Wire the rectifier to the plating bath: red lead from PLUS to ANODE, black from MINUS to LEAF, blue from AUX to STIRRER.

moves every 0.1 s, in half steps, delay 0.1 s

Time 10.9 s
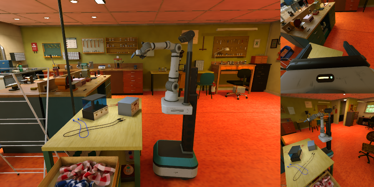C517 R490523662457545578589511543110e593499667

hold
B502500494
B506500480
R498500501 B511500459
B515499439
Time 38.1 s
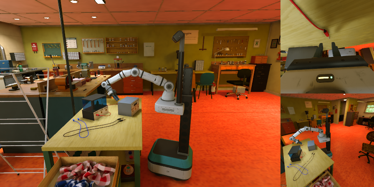C517 R435639660563574478533500594029e484561670

R500540500
R500532500
R500526500
R500520500
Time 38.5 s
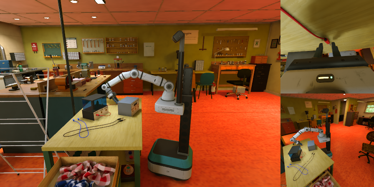C517 R435647660563574478533500594029e482565670

R500514500
R500508500
hold
R500502500
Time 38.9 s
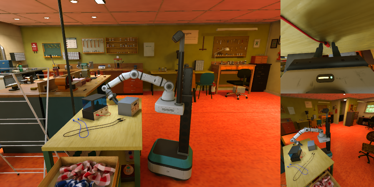C517 R435649660563574478533500594029e482566670

hold
hold
R502500499500502500471
hold
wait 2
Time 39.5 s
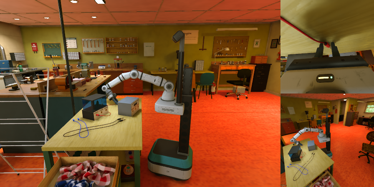C517 R435650660563574477534500594021e482566670

R500500500
hold
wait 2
R500494500
R502488499
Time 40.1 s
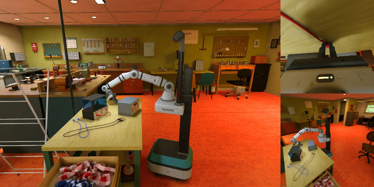C517 R435650660563574477534500594012e482566670

R508480498500502500500
R517474494501504502500
R530468489502510505500
R545466484503516507500
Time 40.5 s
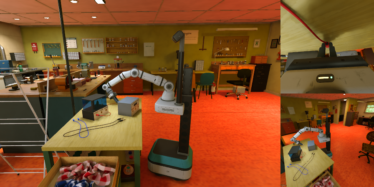C517 R437646659562575476536500593012e483562670

R564466477504524509500
R578468473507528510500
R592470467508532512500
R601474465508536512500
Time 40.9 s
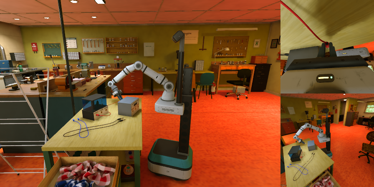C517 R450639655552580470551500586012e494543670

R603478466510538513500
R599480466510538513500
R592480467511536510500
R585482470511536510500
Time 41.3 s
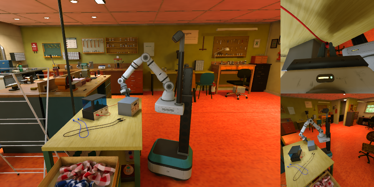C517 R470635648535586464572500570012e513522668

R574484475513538509500
R566484476515538509500
R559484480515536509500
R553486480514536507500
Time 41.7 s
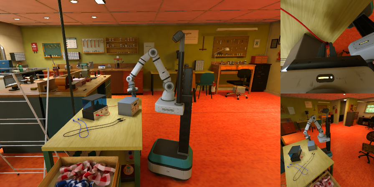C517 R485632642520591465587500549012e531510666

R549486482516536506500
R549486482515538504500
R546488481515538504500
R541490479512538503500
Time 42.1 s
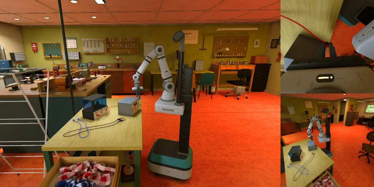C517 R495630639508595471597500525012e548503663

R535492475512538501500
R530494473509538500500
R524496471506540499500
R519498469504540498500
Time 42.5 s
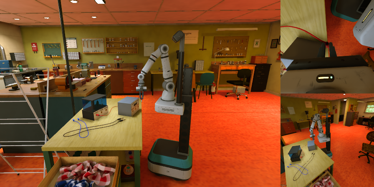C517 R502628634500597478600500499012e559501662

R514500469502540499500
R514500467500542500500
R514500467500542500500
R514502467500542500500
